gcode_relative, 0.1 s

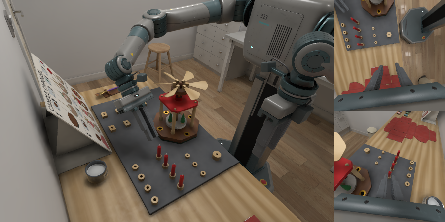R 702 46 100, -17 62 -76, 96 27 0, 13. L 520 331 224, 1 0 -100, -100 -1 -1, 45. Base. Camera 952 495 622, -44 -65 -62, -85 52 6

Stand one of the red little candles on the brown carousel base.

T1 G91 G1 X-1.4 Y5.8 Z-6.8 A-0.2 B0.0 C0.0 S27.3
